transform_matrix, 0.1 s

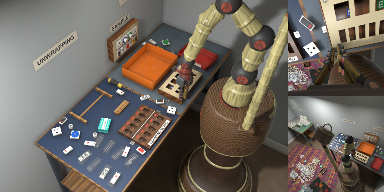R 326 -40 66, 1 0 -100, -51 -86 0, 8. Base. Camera 248 1228 1474, 16 -64 -75, -97 -24 0
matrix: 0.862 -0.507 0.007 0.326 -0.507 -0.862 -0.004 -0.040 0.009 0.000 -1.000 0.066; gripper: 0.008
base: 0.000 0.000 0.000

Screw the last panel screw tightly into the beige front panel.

matrix: 0.642 -0.767 0.004 0.328 -0.767 -0.642 -0.008 -0.039 0.009 0.002 -1.000 0.064; gripper: 0.000
